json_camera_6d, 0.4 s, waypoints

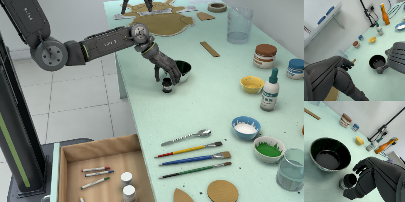R 54 -79 1116, 4 82 58, 98 9 -19, 52, tips 13 7 105, 18 72 106, 3 72 105, -10 71 102, -23 72 92. L -55 -330 1108, 4 81 58, -98 15 -15, 81, tips 13 10 103, 18 -89 104, 3 -90 105, -11 -90 102, -24 -88 86. Camera 749, -4 -81 -58
{"right": {"position": [0.054, -0.079, 1.116], "rotation": [0.206, -0.571, 0.794, 0.978, 0.086, -0.193], "gripper": 0.052, "thumb": [0.013, 0.007, 0.105], "index": [0.018, 0.072, 0.106], "middle": [0.003, 0.072, 0.105], "ring": [-0.010, 0.071, 0.102], "little": [-0.023, 0.072, 0.092]}, "left": {"position": [-0.055, -0.330, 1.108], "rotation": [0.208, 0.561, -0.801, -0.977, 0.152, -0.148], "gripper": 0.081, "thumb": [0.013, 0.010, 0.103], "index": [0.018, -0.089, 0.104], "middle": [0.003, -0.090, 0.105], "ring": [-0.011, -0.090, 0.102], "little": [-0.024, -0.088, 0.086]}}

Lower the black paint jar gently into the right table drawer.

{"right": {"position": [0.056, -0.059, 1.129], "rotation": [0.205, -0.574, 0.793, 0.978, 0.084, -0.192], "gripper": 0.045, "thumb": [0.013, 0.011, 0.105], "index": [0.017, 0.068, 0.106], "middle": [0.004, 0.067, 0.105], "ring": [-0.010, 0.069, 0.102], "little": [-0.023, 0.070, 0.092]}, "left": {"position": [-0.056, -0.329, 1.108], "rotation": [0.209, 0.561, -0.801, -0.977, 0.152, -0.148], "gripper": 0.081, "thumb": [0.013, 0.010, 0.103], "index": [0.018, -0.089, 0.104], "middle": [0.003, -0.090, 0.105], "ring": [-0.011, -0.090, 0.102], "little": [-0.024, -0.088, 0.086]}}
